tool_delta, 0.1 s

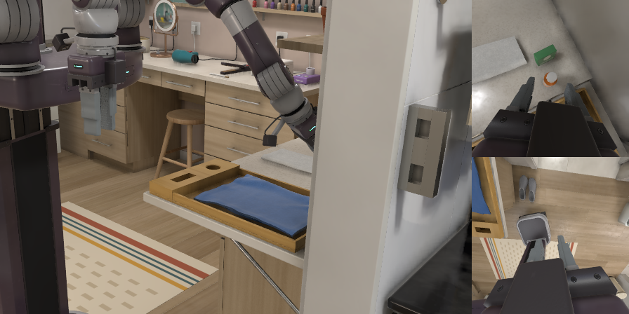R -224 257 895, -1 100 0, -40 0 -92, 30. L 222 389 1157, 59 79 17, 28 0 -96, 62. Base. Camera 1311, 1 32 95, 100 -4 0

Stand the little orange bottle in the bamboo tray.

R501500500 L497501531500500500500 B500500500
